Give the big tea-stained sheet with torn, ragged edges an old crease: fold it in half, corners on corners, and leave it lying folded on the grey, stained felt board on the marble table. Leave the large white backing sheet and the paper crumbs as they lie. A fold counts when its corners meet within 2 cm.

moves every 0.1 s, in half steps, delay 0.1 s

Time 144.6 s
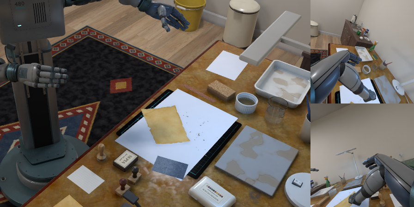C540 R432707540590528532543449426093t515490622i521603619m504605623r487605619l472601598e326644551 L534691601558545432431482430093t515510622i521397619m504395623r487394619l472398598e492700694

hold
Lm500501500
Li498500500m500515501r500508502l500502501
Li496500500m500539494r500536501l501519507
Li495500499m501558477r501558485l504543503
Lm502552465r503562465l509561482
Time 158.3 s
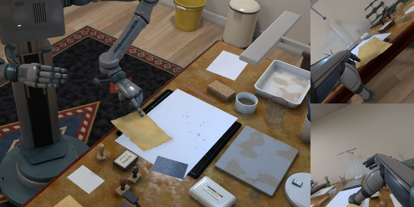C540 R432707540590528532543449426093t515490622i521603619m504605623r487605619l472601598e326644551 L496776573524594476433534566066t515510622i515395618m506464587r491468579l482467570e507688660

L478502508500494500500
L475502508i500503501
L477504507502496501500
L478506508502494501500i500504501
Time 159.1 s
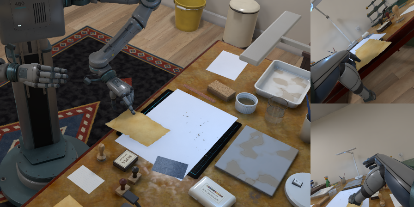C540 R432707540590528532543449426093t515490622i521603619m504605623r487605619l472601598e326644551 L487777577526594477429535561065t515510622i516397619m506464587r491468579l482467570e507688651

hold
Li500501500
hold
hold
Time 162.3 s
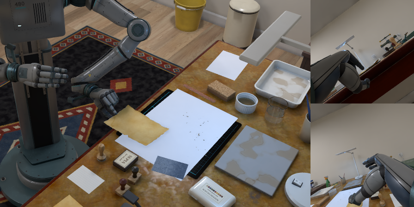C540 R432707540590528532543449426093t515490622i521603619m504605623r487605619l472601598e326644551 L477772565561553441462585537016t515478621i515430623m507464586r491468578l482468570e498712628

hold
L503500500
L514498493e505492504
L524496489e508488509
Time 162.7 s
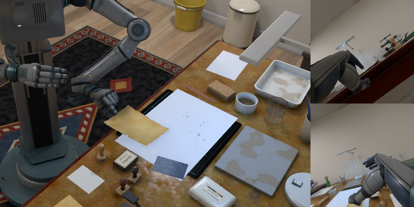C540 R432707540590528532543449426093t515490622i521603619m504605623r487605619l472601598e326644551 L477772565561553441462585537016t515477622i515428623m507464587r491468578l482468570e498712628

L527498489e508486506
L524500489
L514500493
hold
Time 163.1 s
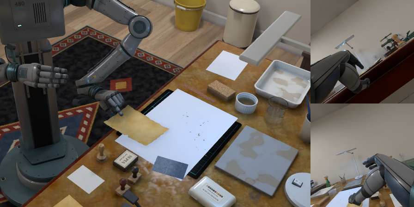C540 R432707540590528532543449426093t515490622i521603619m504605623r487605619l472601598e326644551 L483772562561553441462585537016t515477622i515428623m507464587r491468578l482468570e499709629

hold
L500498500t500496500i500504500
L500496500
L500494500t500496501i500505500
L499494502t499496500i500506499
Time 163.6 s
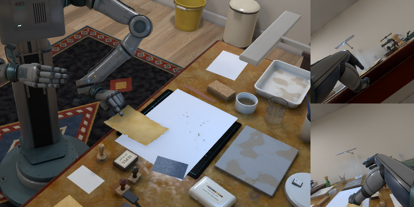C540 R432707540590528532543449426093t515490622i521603619m504605623r487605619l472601598e326644551 L483771562561553441462585537012t515474622i515431623m507464587r491468578l482468570e500709629

L499492502i500505499
L499492502t500495500
L500492500i500499500
L498492499t500496500
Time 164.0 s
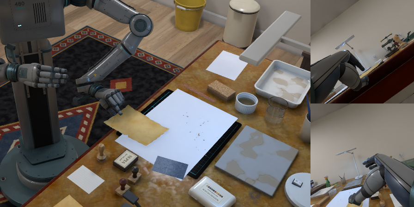C540 R432707540590528532543449426093t515490622i521603619m504605623r487605619l472601598e326644551 L482770563561553441462585537005t515470622i516436622m507464587r491468578l482468570e500708630

L497492500t500496500
L499492502t500495500i500494501
L499492502
L500494500t500496500
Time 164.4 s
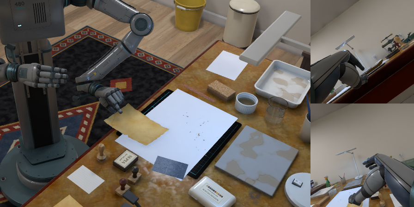C540 R432707540590528532543449426093t515490622i521603619m504605623r487605619l472601598e326644551 L482768563561553441462585537002t515465622i515432623m507464587r491468578l482468570e501707631

Lt500496500
Lt500496500
Lt500496500
Lt500496500
Lt500495500
Lm500500499
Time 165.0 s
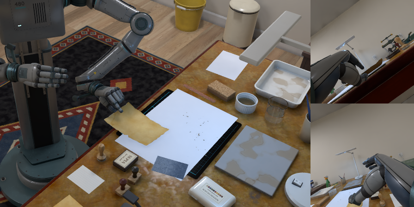C540 R432707540590528532543449426093t515490622i521603619m504605623r487605619l472601598e326644551 L482768563561553441462585537000t516461623i515429623m506463588r491468578l482468570e501707631

Lt500494499
Lt499493499
hold
Lt499493499
Lt500495497i500506499
Lt500490495i501511498m500502497r500501497l501500498
Lt499494498i500506499m500502499r500501500l501500501
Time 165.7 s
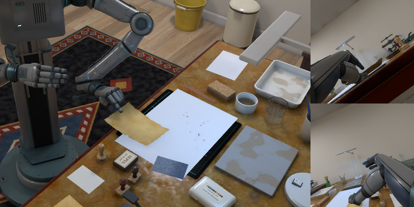C540 R432707540590528532543449426093t515490622i521603619m504605623r487605619l472601598e326644551 L482768563561553441462585537000t516458623i515432623m506462588r491468578l482468570e501707631

Lt499496499i499500500
Li499496501r500500501
Lt499495499i500498501
Li500501500
Li501504500
Li501505499
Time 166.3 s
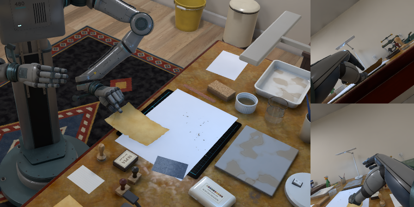C540 R432707540590528532543449426093t515490622i521603619m504605623r487605619l472601598e326644551 L482768563561553441462585537000t516458624i515434623m506462588r491469579l482468571e501707631

Li501505499
R503504497497500503500
R509510492492500506500e505502497 Lt499497498i499497500
R514518486487502510500e508506494 Li499496501
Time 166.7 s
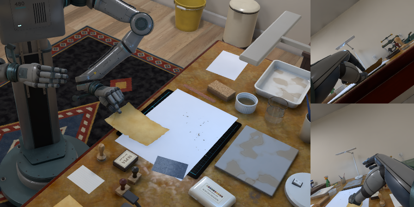C540 R432708540590529532543449426093t515490622i521603619m504605623r487605619l472601598e326644551 L482768563561553441462585537000t516458624i516440622m506462588r491469579l482468571e501707631

R521526478482502516500e509508492 L500500500i499496501
R527534470477502522500e515508491 Lt499498499i500497501
R532540464473502527500e519510490 Lt498499499i500501500
R536544459467502530500e520514488 Lt499499499i501504499
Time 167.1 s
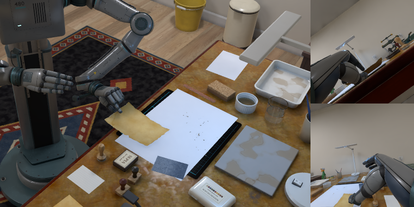C540 R437714536586544527549444433093t515490622i521603619m504605623r487605619l472601598e329646549 L482767563561553441462585537000t516458623i515436623m506463587r491469579l482468571e501707631

R537548455464500535500e524516486
R536552452463500539500e527518486 Lt499499499i500503499
R536552449463498542500e530520486 Li499497501
R536554449465494543500e533524485 Lt499500499i499495501
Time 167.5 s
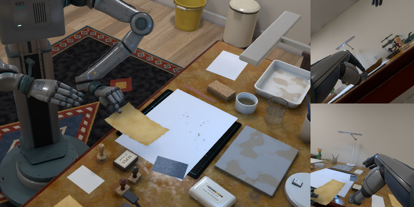C540 R444725526572569512563443448093t515490622i521603619m504605623r487605619l472602598e334650546 L482767563561553441462585537000t516459623i516440622m506463587r491469579l482468571e501707631

R535550454466490545500e535528485 Li499496501
R533548460470484546500e537528486 Lt499500500i500501500
R528542466475480544500e539530488 Lt499500500i501504499
R524538473479478542500e539532490 Lt499500500i501505499
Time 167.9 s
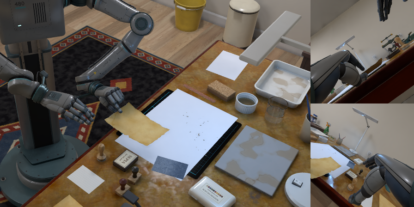C540 R451737515545589497584457467093t515490622i521603619m504605623r487605619l472602598e341656542 L482767563561553441462585537000t516460622i515435623m506463587r491469579l482468571e501707631

R521532484484474539500e538532492 Lt499500500
R518526494488468534500e536532494 Li499497501
R513520503492464529500e533534494
R511516509497460526500e529538496
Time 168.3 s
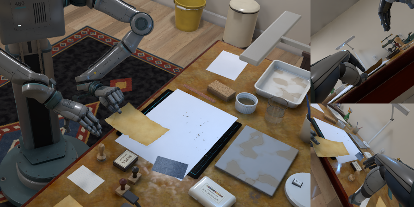C540 R455745511519598492597480489093t515490622i521603619m504605623r487605619l472602598e349664540 L482767563561553441462585537000t516461622i516439622m506464587r491469579l482468571e501707631

R509510515502458520500e529540496 Li500502500
R505506517504458514500e527534499 Li500504499
R502502517505460509500e524534499 Li500505499
R500500518506462505500e524534499 Li500504499
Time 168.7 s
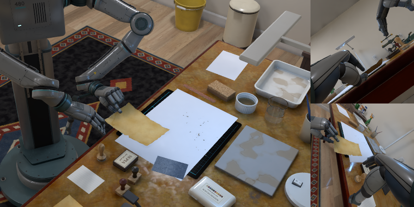C540 R456748514506600495598495520093t515490622i521603619m504605623r487605619l472602598e356672539 L482768563561553441462585537000t516461622i516438622m506464587r491469579l482468571e501707631

R499500517507464501500 Li499497501
R500498516507466498500
R500496513505472497500
R497498510504478495500 Li500503499
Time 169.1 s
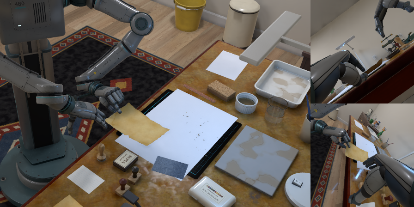C540 R457747518505600501589495546093t515490622i521603619m504605623r487605619l472602598e360679540 L482768563561553441462585537000t516461622i516438622m506464587r491469579l482468571e501707631

R496498507504482495500
R498498506504488498500
Li499496501
R500500500500498500500 Li499494501
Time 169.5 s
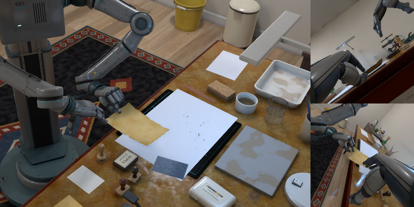C540 R456747520507600505581491558093t515490622i521603619m504605623r487605619l472602598e362682540 L482767563561553441462585537000t516461622i516441621m506464587r491469579l482468571e501707631

Li499495501
Li500499500
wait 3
Li500499500
Rt517510503i501507497m500503499r500501500
